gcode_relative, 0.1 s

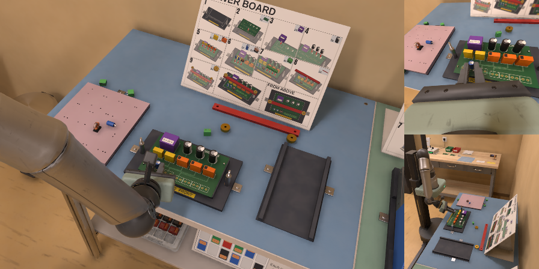R 434 -348 34, 82 26 -50, 30 -96 -1, 12. Base. Camera -4 -616 760, 61 22 -76, 40 -91 6

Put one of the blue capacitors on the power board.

G91 G1 X-0.1 Y0.3 Z-0.5 A0.0 B0.0 C0.0 S0.0
